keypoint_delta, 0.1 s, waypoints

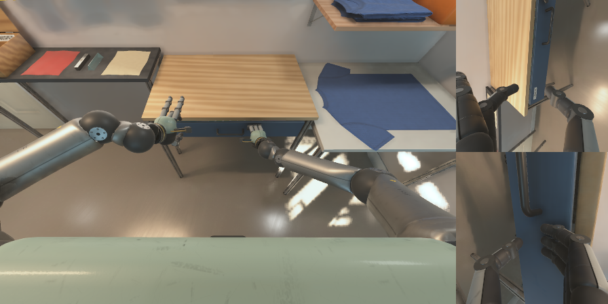R 132 730 583, -14 56 82, -1 -83 56, 30, tips 0 -25 145, 23 23 146, 0 23 146, -23 23 146. L -184 503 432, 18 67 73, 0 74 -68, 44, tips 0 31 145, 23 -102 129, 0 -30 146, -23 -103 129. Base. Head 0 57. Camera 1450, 0 84 54, 100 0 0

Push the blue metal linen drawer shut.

R500499507500506496500499502t500500500i500500500m500500500r500503501 L501500500500504497500498504t500500500i500501500m500500500r500500500 B500500500 E500499
